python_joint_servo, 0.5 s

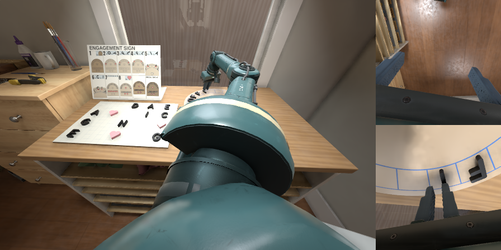R joints 88 101 -86 39 95 -71 -17, 189 -866 850, 26 -27 -93, 71 70 0, 14. L joints 154 34 -120 91 -40 101 -131, 378 175 1136, 0 0 -100, 0 100 0, 110. Torso joints 258. Base. Head -72 40. Camera 56 -81 1195, 24 -73 -64, -95 -31 0
right.servo_j([1.542, 1.763, -1.505, 0.685, 1.656, -1.233, -0.304])
right.gripper.move(0.014)
left.servo_j([2.690, 0.585, -2.091, 1.595, -0.692, 1.767, -2.291])
left.gripper.move(0.110)
torso.move(0.258)
base.move(0.000, 0.000, 0.000)
head.move(-1.253, 0.701)

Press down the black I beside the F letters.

right.servo_j([1.535, 1.768, -1.480, 0.693, 1.640, -1.244, -0.300])
left.servo_j([2.690, 0.586, -2.091, 1.595, -0.692, 1.768, -2.292])
